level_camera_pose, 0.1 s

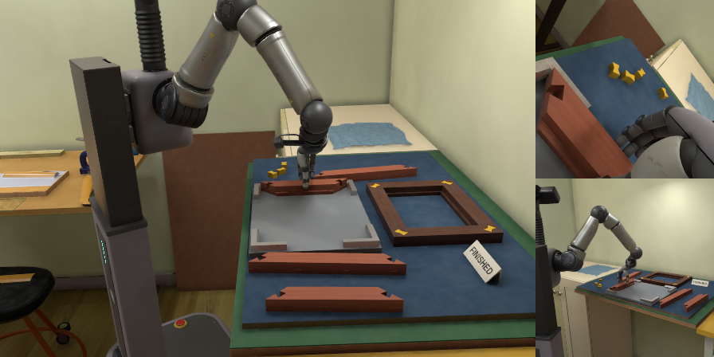R 72 440 1078, -2 100 -5, -6 5 100, 35, tips 14 14 106, 17 62 105, 3 61 105, -10 71 102. Base. Camera 493, -2 37 93, 100 4 0
R518610520498600495494505600035t500500500i500500500m500500500r500500500 B500500500

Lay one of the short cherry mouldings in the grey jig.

R522604522498600495494505600048t500492499i500507500m500507500r500507500
